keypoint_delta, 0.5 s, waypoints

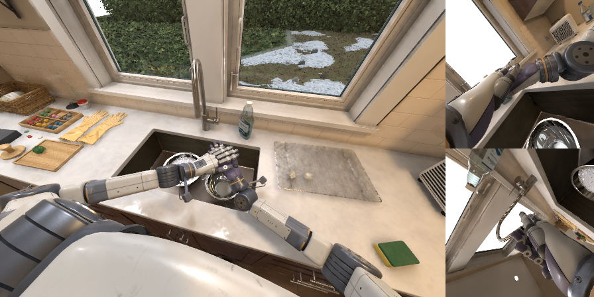R 13 422 401, -22 -88 41, -42 47 77, 29, tips 56 104 74, 27 143 97, 4 153 103, -17 145 98, -40 123 85. L -5 537 355, 52 80 29, -70 60 -38, 30, tips 55 -104 74, 27 -145 95, 4 -153 102, -19 -147 95, -40 -123 85. Base. Head 22 48. Camera 1549, 0 74 67, 100 0 0

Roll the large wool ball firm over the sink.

R499499501502497496498501503t500500500i500500500m500500499r500501500l500500500 L464502505502499499496505496t500500500i500502502m501499498r501502503l500500500 B500500500
